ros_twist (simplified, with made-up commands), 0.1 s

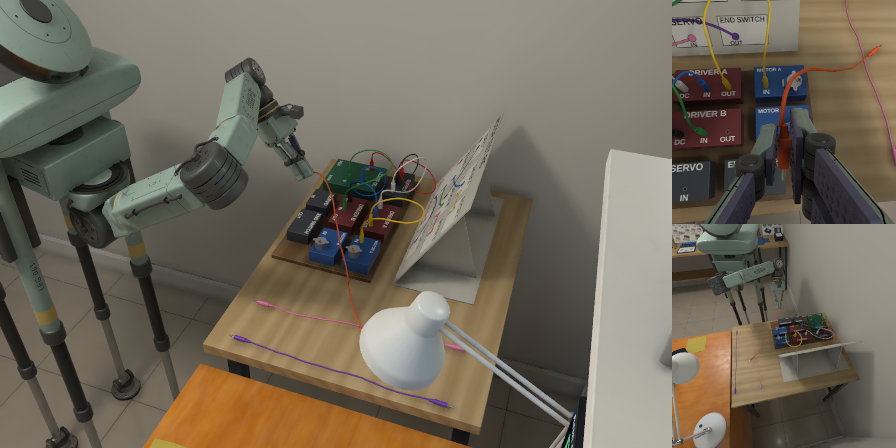R 495 359 233, 59 5 -80, 13 -99 4, 9. Base. Camera 1243 -664 1059, -43 66 -61, 84 54 0

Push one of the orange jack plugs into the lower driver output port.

twist: {linear: {x: 0.038, y: 0.235, z: -0.116}, angular: {x: 0.07, y: -0.52, z: -0.04}}
gripper: {position: 0.000}
cmd_vel: {linear: {x: 0.000, y: 0.000}, angular: {z: 0.00}}
